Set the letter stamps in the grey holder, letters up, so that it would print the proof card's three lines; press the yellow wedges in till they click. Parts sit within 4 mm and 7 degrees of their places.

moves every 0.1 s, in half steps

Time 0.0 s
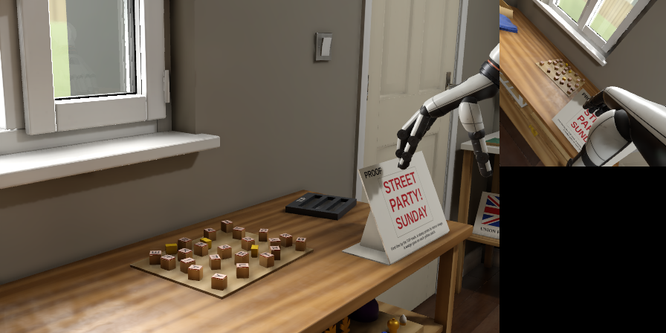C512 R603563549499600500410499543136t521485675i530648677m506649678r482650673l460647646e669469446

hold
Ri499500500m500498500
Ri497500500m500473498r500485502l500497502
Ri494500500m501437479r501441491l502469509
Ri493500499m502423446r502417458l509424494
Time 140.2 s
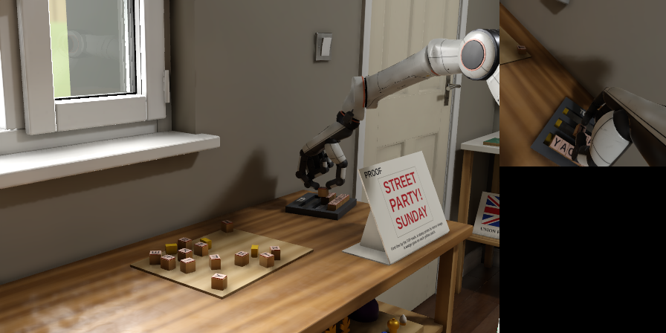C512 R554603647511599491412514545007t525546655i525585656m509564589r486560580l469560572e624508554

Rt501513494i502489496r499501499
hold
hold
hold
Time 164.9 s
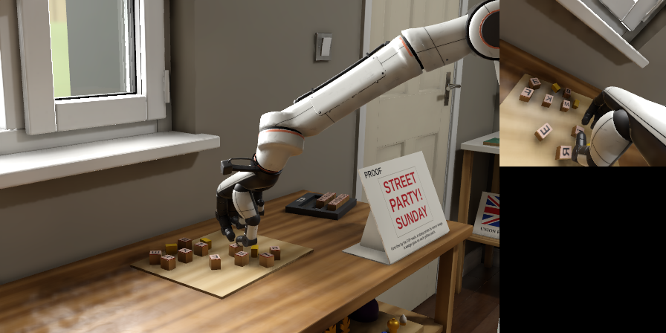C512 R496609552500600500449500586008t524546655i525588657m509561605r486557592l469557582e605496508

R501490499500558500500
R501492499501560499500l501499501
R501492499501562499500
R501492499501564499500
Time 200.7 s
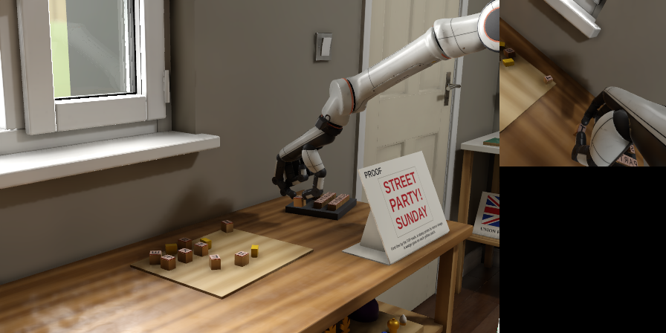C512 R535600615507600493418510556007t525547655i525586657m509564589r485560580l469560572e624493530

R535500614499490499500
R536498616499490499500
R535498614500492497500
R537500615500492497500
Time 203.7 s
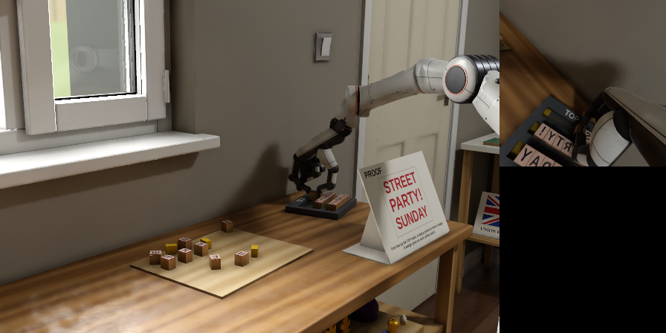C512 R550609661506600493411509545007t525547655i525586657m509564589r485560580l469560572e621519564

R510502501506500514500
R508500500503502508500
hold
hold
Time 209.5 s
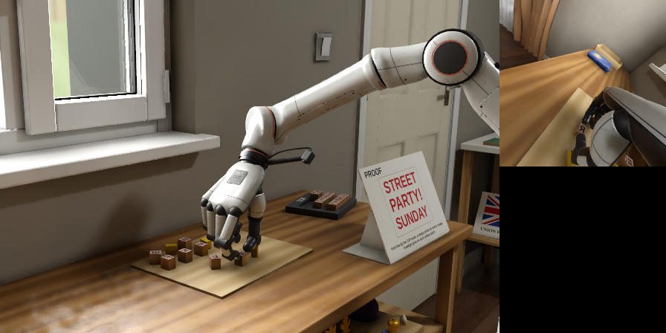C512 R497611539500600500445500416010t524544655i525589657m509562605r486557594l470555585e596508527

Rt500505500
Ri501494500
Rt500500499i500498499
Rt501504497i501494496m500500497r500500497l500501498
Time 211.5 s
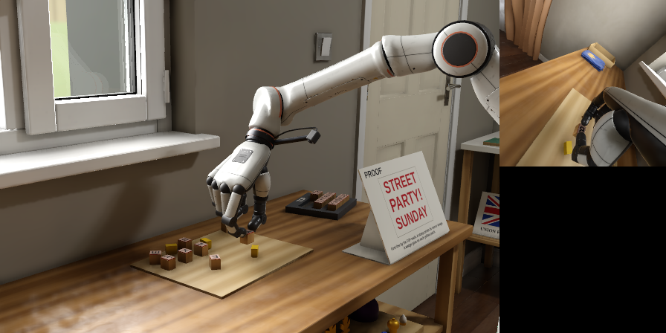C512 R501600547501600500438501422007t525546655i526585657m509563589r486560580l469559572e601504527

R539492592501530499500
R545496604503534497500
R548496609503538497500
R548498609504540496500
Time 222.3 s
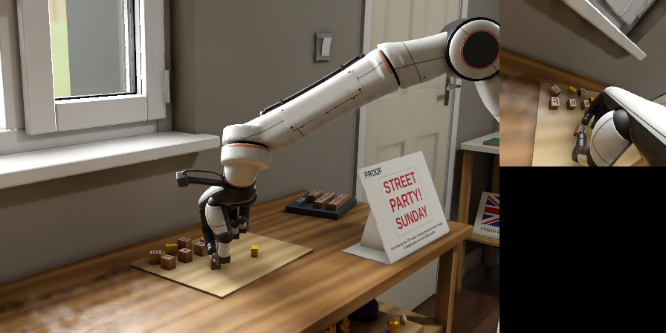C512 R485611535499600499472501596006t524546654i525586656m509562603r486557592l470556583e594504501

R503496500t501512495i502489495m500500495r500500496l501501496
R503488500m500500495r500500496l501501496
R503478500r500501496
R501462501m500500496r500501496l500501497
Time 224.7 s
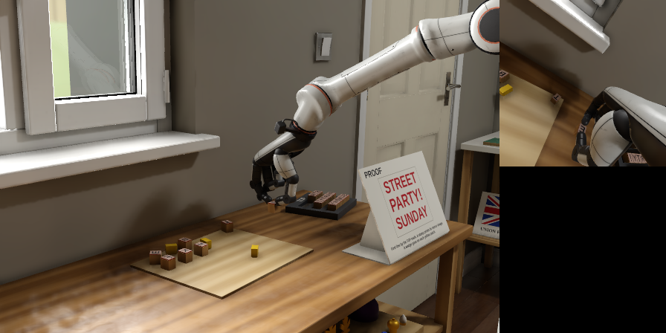C512 R520600602505600492432509572007t524547655i525586656m509564589r486561580l469559572e617494525

R558498613499476499500
R558498610497478497500
R559498612497478497500
R557498612499478499500
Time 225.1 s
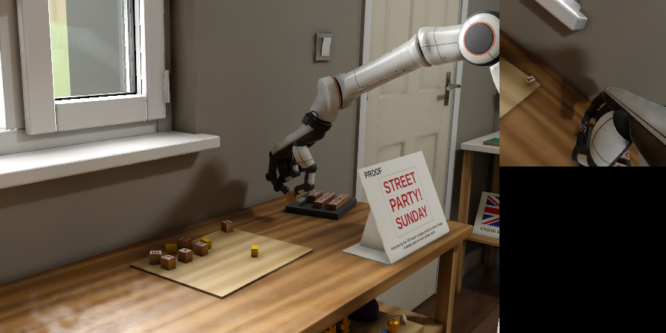C512 R532600626509599491420512559007t524547655i525586656m509564589r486561580l469559572e618499539

R555500607499480499500
R557502606499480499500
R548506589500484500500
R536508570501490499500
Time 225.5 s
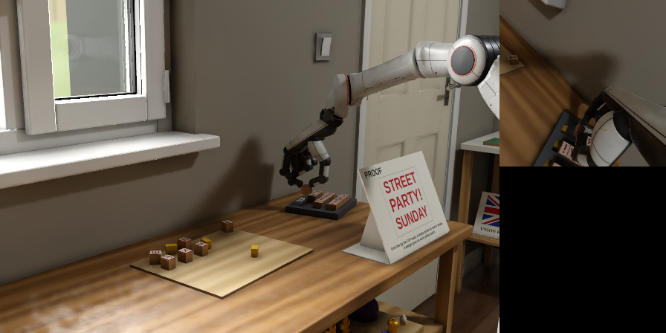C512 R542601646511599491413514548007t524547655i525586656m509564589r486561580l469559572e619510554

R522510540501494499500
R512512519
R506508506
hold
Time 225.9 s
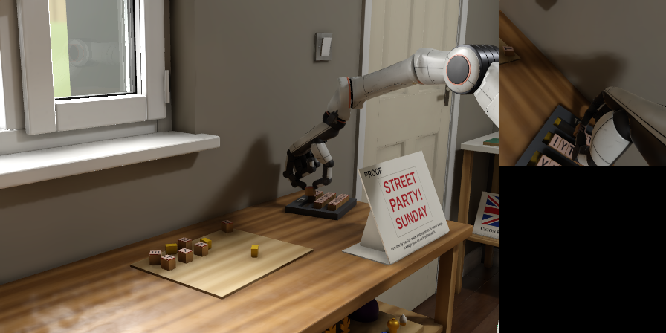C512 R546603652512599491412514545007t524547655i525586656m509564589r486561580l469559572e619515559

hold
hold
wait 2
R498498496
R498496493
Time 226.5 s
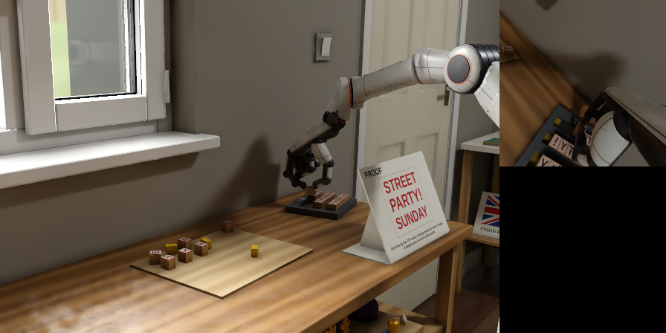C512 R545603652512599492412514546007t524547655i525586656m509564589r486561580l469559572e619515558

hold
hold
hold
R503510497497500500500
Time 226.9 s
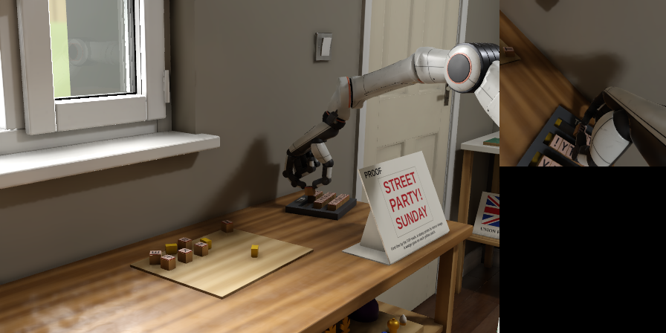C512 R545603652512599492412514546007t524547655i525586656m509564589r486561580l469559572e619514558

R504520498
R504522498
R501512499
R497506500
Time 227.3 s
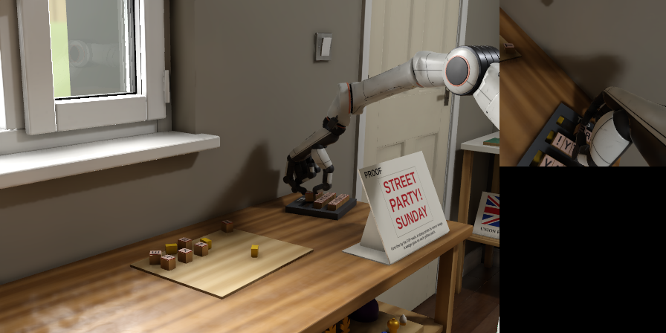C512 R546607652512599490412515545007t524547655i525586656m509564589r486561580l469559572e618516559

R496504502501500501500
R500504500503498508500
R507504498506500514500
R508502500507500515500
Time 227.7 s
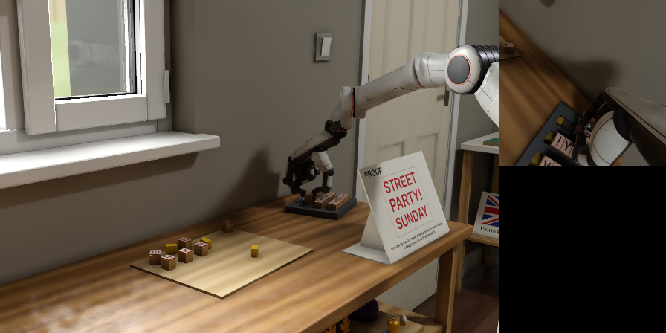C512 R545609652506600493411509545007t524547655i525586656m509564589r486561580l469559572e620514559

R508500500507500513500
R507500498
hold
hold
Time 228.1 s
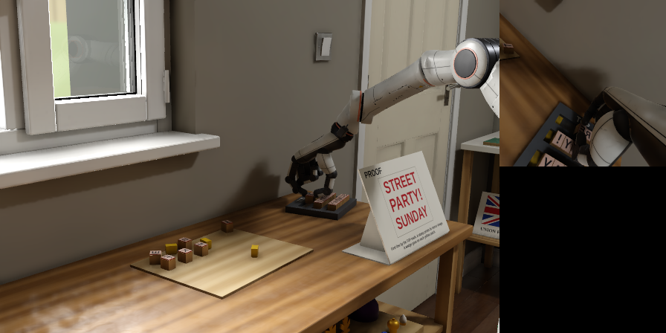C512 R546609653501600496411503546007t524547655i525586656m509564589r486561580l469559572e622512557

Rt501506498i501494498
Rt500499500i500499500
Ri500501500
Rt500498500i500502500
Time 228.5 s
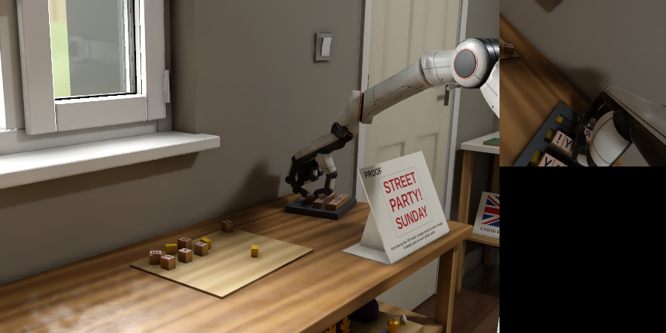C512 R546609653501600496411503546008t524546655i525586656m509564589r486561580l469559572e622512557

R501498499
R501498499501500501500m500498507r500498505l500499502
R500492497m500499508l501497508
R498480496m500500508r500496506l501498505
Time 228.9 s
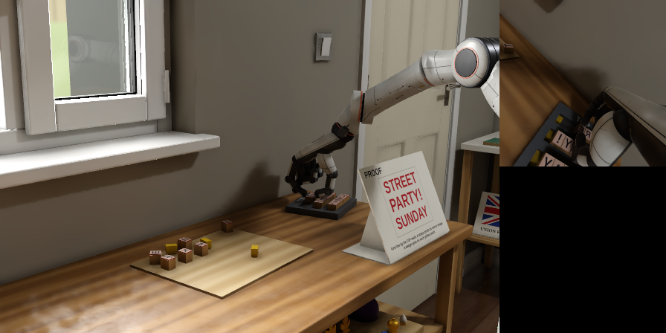C512 R546609653500600496411502546009t524544655i525588657m509563596r486559584l469557577e622511557

R488470483500498500500t500501500m500500508r500499507l502497505
R472468463500494500500m500499507r500499506l501498504
R455474440500492500500t500498500i499503500m500500503r500501505
R438482420500490500500m500500503r500500503l500500503
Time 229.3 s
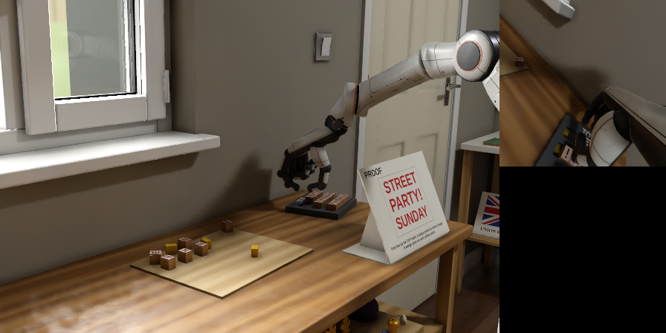C512 R540603645500600496409502542009t524545655i525588657m509562603r486557591l470554582e621508553

R430492408501488499500r500500503
R428500407503486500500l500501502
R430502406501486501500
R433502408499486501500
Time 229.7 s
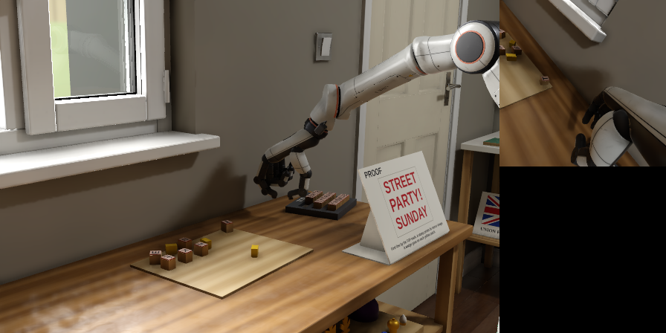C512 R524603626501600498406502534013t524543655i524591657m509562605r486557594l469555584e616503544

R430502408499486501500
R428502407500484500500
R430500406501484501500
R430500408500486503500
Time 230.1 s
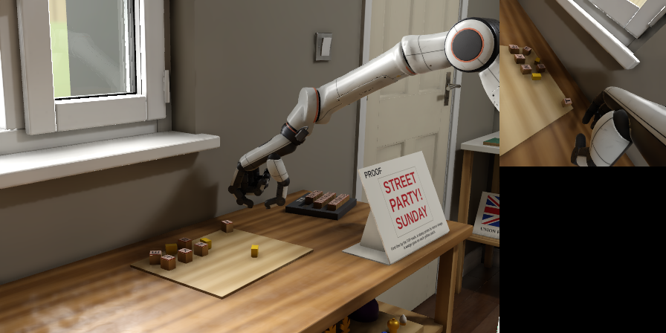C512 R507604603501600499402501521013t524543655i524591657m509562605r486557594l469555584e611502537

R430500408499486501500
R428500407499484501500
R427500409500484503500
R428498410500486503500
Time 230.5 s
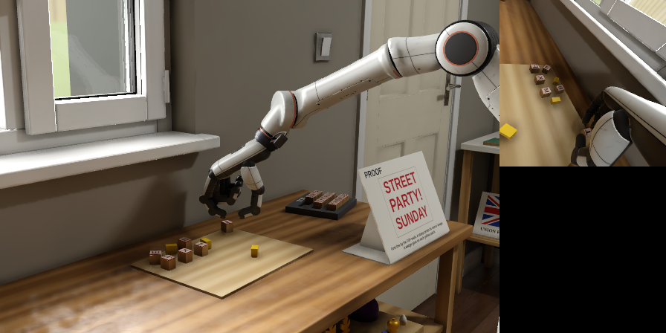C512 R492604585501600499401501511013t524543655i524591657m509562605r486557594l469555584e604504532

R430498411501486501500
R428500410500486503500
R427498409500486503500
R428498410500486503500
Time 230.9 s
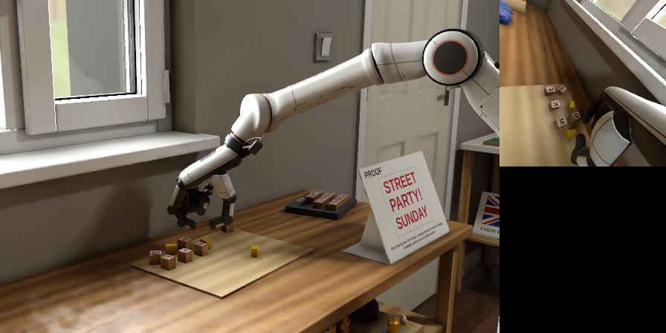C512 R474605563501600500400501499013t524543655i524591657m509562605r486557594l469555584e596508526

R427496411500486503500
R424498411500486503500
R433498423500490503500
R445500439500492503500
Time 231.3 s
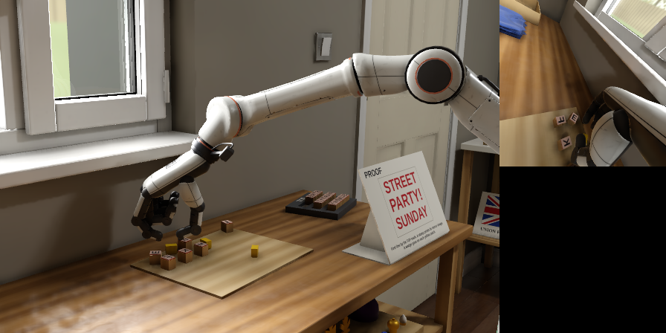C512 R458605545501600501401501490013t524543655i524591657m509562605r486557594l469555584e586516521

R461504460499494504500
R478510479
R491510495
R499504501499500501500
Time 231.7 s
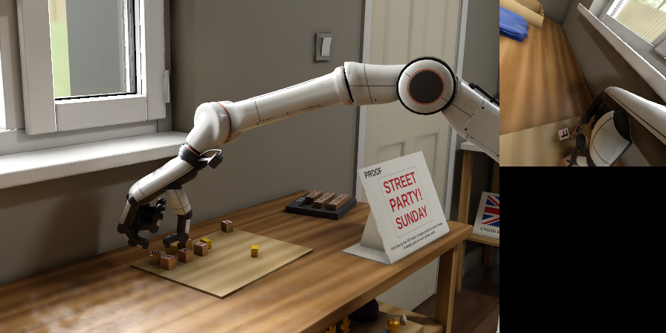C512 R454607541500600501401500488013t524543655i524591657m509562605r486557594l469555584e582520520

hold
hold
hold
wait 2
R503496503
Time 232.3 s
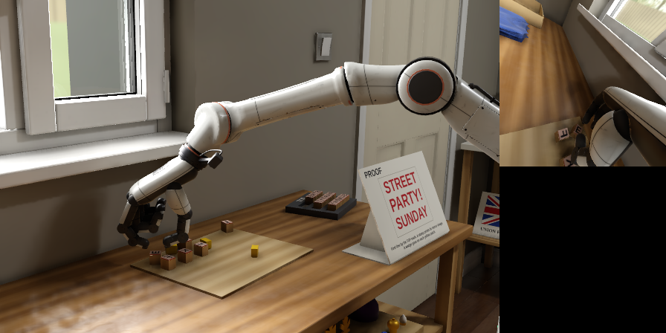C512 R454607541500600500401500488013t524543655i524591657m509562605r486557594l469555584e582520520

R504496504
hold
hold
hold
R498508496
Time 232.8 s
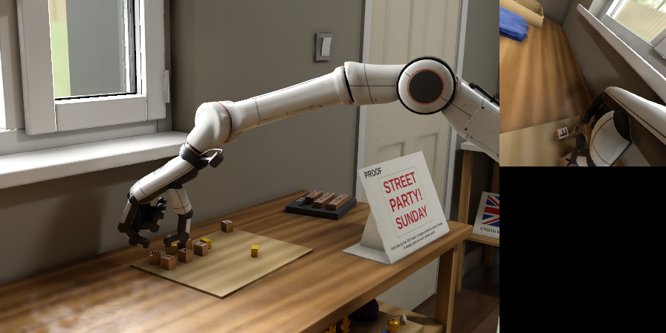C512 R454607541500600500401500488013t524543655i524591657m509562605r486557594l469555584e582520520

R497518492497500500500
R498520493
R501514499
hold
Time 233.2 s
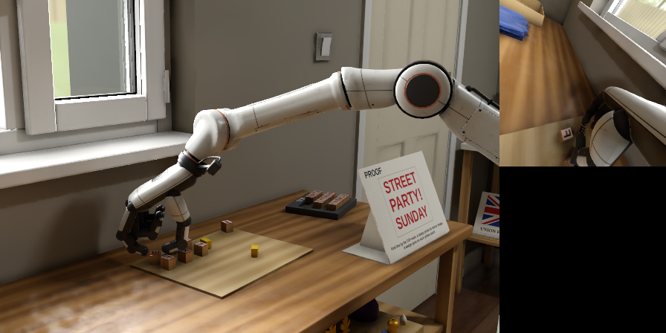C512 R453611540500600499401500488013t524543655i524591657m509562605r486557594l469555584e581522520

hold
hold
Rt500504500i500497500
Rt500506500i501495500
Ri501495500
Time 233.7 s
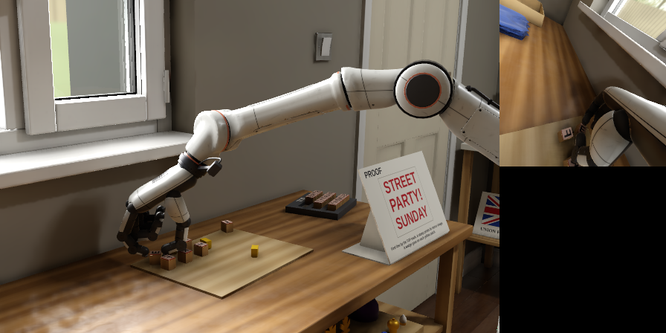C512 R453611540500600499401500488008t524546655i525588657m509562605r486557594l469555584e581522520

Ri501495500
Rt500499499i500498499
Rt501504497i501494497m500500497r500501497l501501498
Rt501509495i501491495m500500495r500500496l501501496
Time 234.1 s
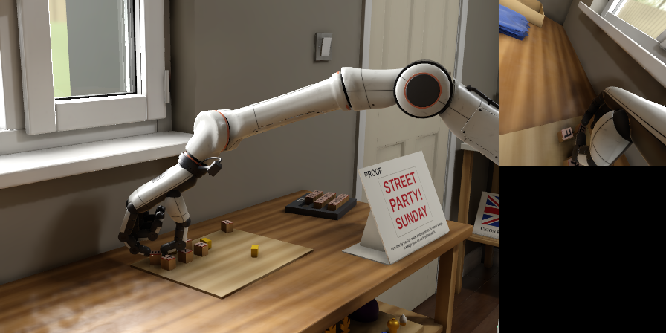C512 R453611540500600499401500488006t524546655i525586657m509562604r486557593l470556584e581522520

Rt502511495i502490495r500500496
Rt501512495i502488495m500500495r500500496l501501496
R501488501m500500496r500500496l501501497
R501478501m500500496r500500496l501501497
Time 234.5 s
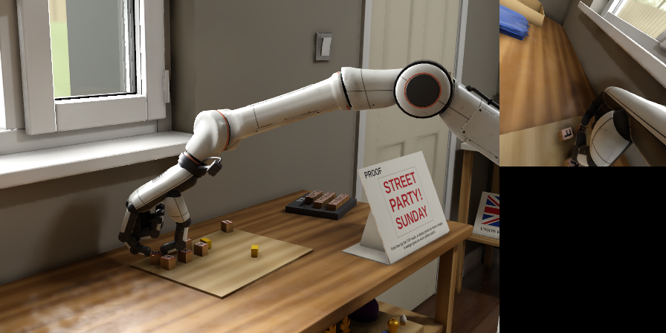C512 R453610540500600499401500488006t524546655i525585657m509562597r486557588l470557579e581522520

R501464501m500500496r500501496l500501497
R501458501t501513494m500500496r500501496l500500497
R503470500m500500496r500501496l500501497
Rm500501496r499501496l500501497
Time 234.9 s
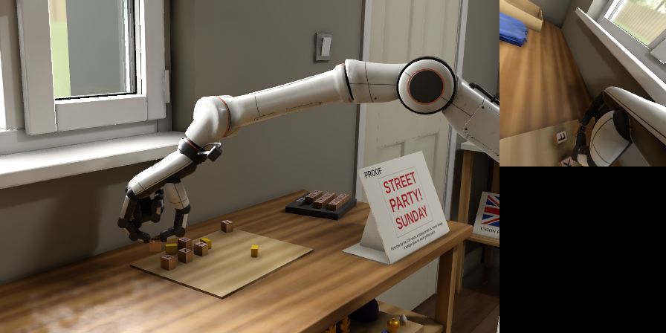C512 R453603540500600499401500488006t524546655i525585657m509562592r486558583l470558575e583520520

hold
Rm500501498r499502498
hold
R513496504500498500500
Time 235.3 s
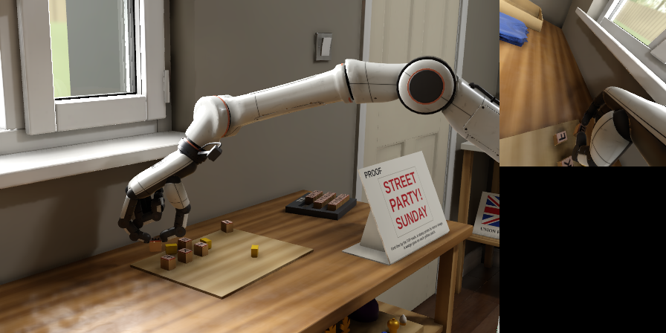C512 R453604540500600499401500487007t524546655i525585657m509564589r485560580l469559573e582520520

R524494509500494500500
R543492516500486500500
R561496522500478500500
R581496528500470500500
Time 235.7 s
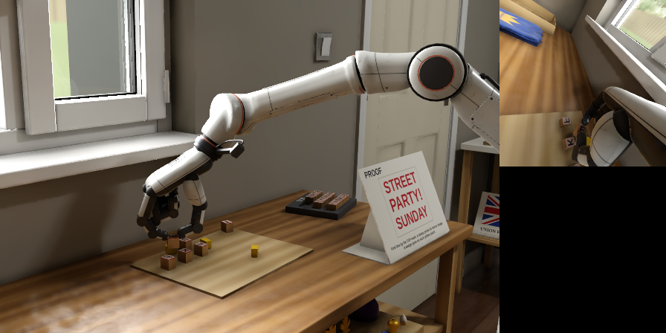C512 R464603544500600500403500475007t524546655i525585657m509564589r485560580l469559573e588514522

R596496533499464499500
R601498536499462499500
R600500534497462497500
R594504531498464496500
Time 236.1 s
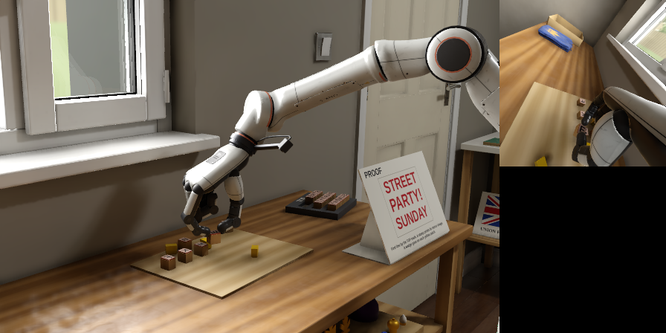C512 R485603551498600501414499449007t524546655i525585657m509564589r485560580l469559573e597507526

R587510530498468496500
R557526518498482496500
R528538508
R508532500
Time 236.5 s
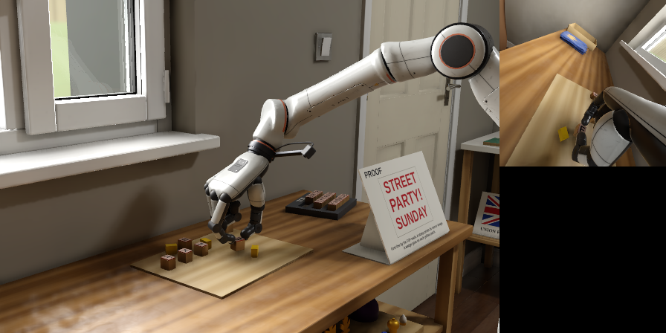C512 R495609555499600500420500439007t524546655i525585657m509564589r485560580l469559573e601505529

R503516500
hold
hold
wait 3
R501500499
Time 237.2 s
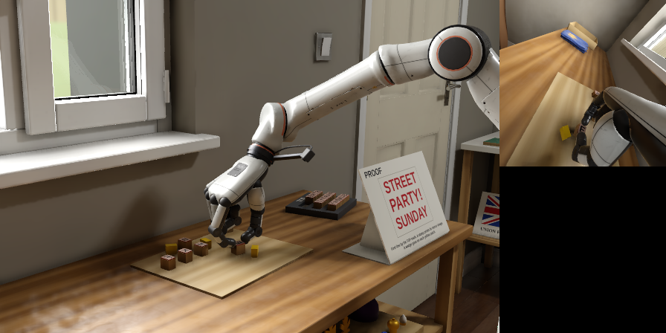C512 R495610555500600500420500439007t524546655i525585657m509564589r485560580l469559573e600506530

hold
R501498499
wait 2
Rt502509496i502491495r500501499
Rt501503499i501497499
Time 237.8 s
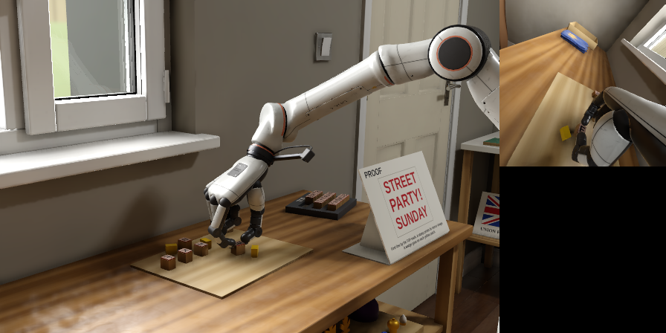C512 R495610554500600500420500439007t524546655i526585657m509564589r486560580l469559573e600506529

Rt500499500i500501500r500499500
Ri499502500r500499500
Rt499497500i499503500
Ri500504500m500499503r500500502l500499502
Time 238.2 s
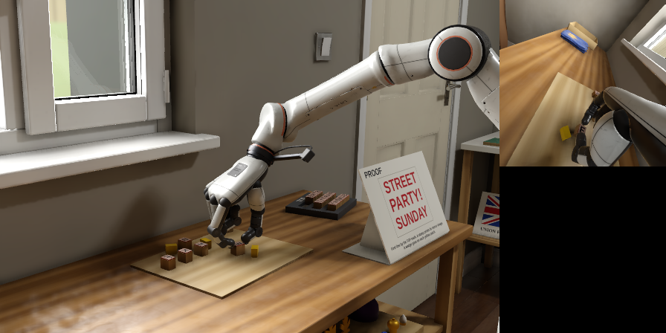C512 R495610555500600500420500439010t524544655i525588657m509564589r486559580l469559573e600506529

Rt500499500i500502500m500499508r500497504l501497504
Rm500499508r500498508l501497507
Rm500500509r500499506l500499505
R501492499500504500500m499500508r500500504l500500503
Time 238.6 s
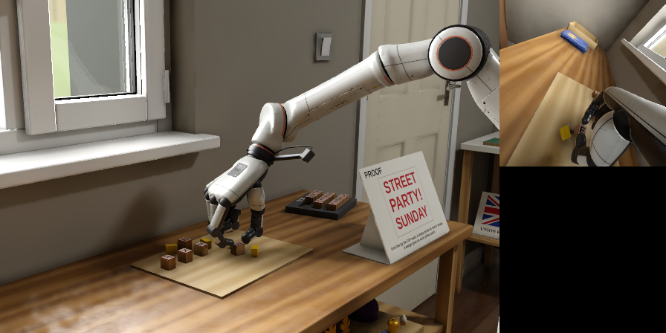C512 R495610555500600500420500440010t524544655i525589657m509562600r486557588l469556580e600506529

R501488499500508500500m499500506r500500503l501500502
R503488500500520500500r500500503l501500502
R501492501500534500500t500499500i499501500m500500502r500500503l501500502
R503494500501548501500r500500503l500500503
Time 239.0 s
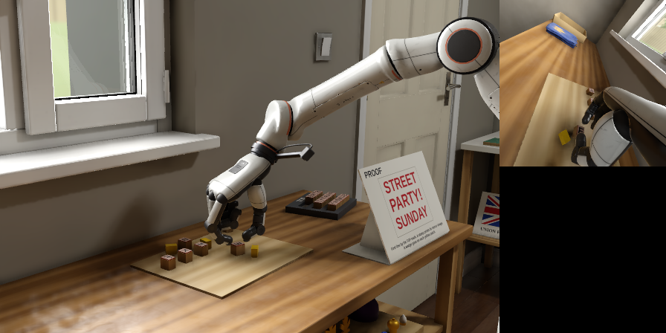C512 R495609555501600500410501457011t524544655i525590657m509562605r486557591l470556582e603503527

R503494500501556501500r500500503
R504492501501558501500l500500502
R503492500503556503500
R504494498503550503500
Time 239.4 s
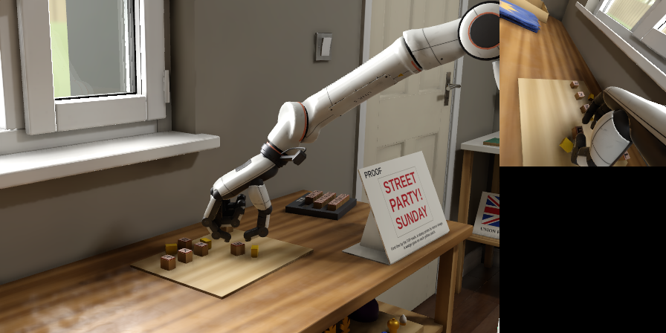C512 R496608555500600499400500499012t524543655i524591657m509562605r486557594l469556584e609496520

R504494498503540500500
R503494500503536500500
R501496499503534500500
R501496499503532500500
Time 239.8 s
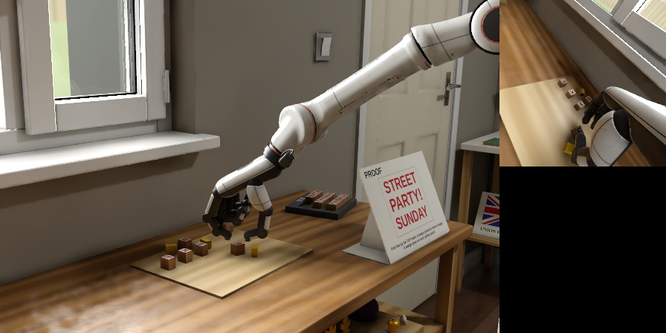C512 R496607555500600499404500526012t524543655i524591657m509562605r486557594l469556584e612494516

R501496499503530500500
R501496499503530500500
R501496499503530500500
R503496500503532500500
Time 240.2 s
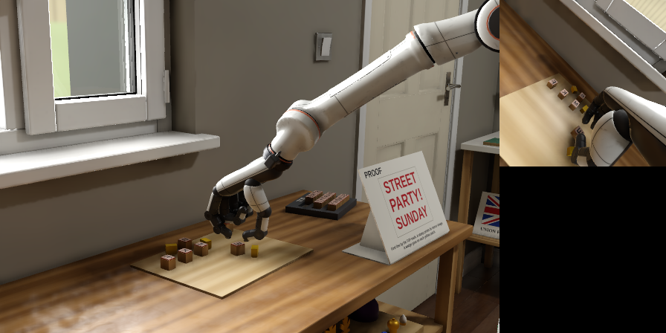C512 R496607555500600500411500545012t524543655i524591657m509562605r486557594l469556584e613493513

R503496500501534499500
R503496500501536499500
R501496499503544500500
R503494500503552500500
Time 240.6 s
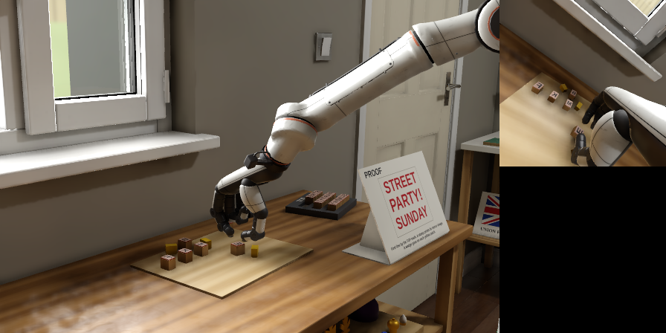C512 R496606554499600499431500573012t524543655i524591657m509562605r486557594l469556584e611493510

R500494500503558500500
R501494499501560499500
R501494499503560497500
R503494500503562497500
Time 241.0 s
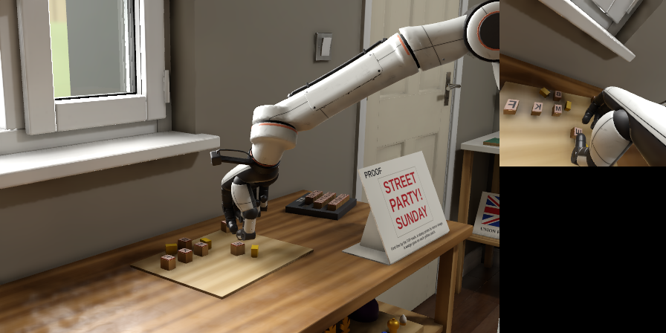C512 R496605554499600500470500596012t524543655i524591657m509562605r486557594l469556584e605496507

R501496499501560499500
R503498497501560499500
R501498496501558499500
R501500496501558499500
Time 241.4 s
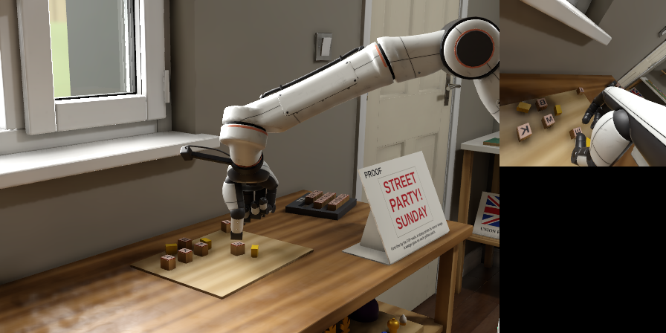C512 R496605553498600500515500599012t524543655i524591657m509562605r486557594l469556584e595504506

R501502496500562497500
R503504497500562497500
R503504497500560497500
R501504499500558497500
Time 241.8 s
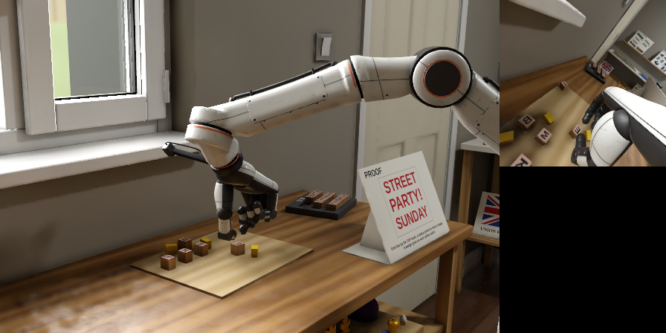C512 R496605552499600501558500582012t524543655i524591657m509562605r486557594l469556584e583516507

R501504499499552499500
R503506500499540499500
R503506500499524499500
R501508501500512500500
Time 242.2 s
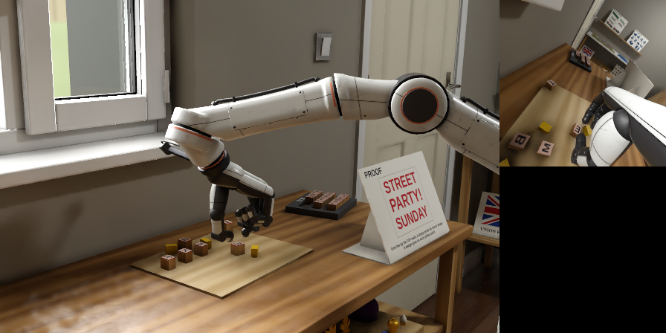C512 R496607552500600501577500564012t524543655i524591657m509562605r486557594l469556584e576527510

R503506503500504500500
R504502501
hold
hold
R503506506499500501500
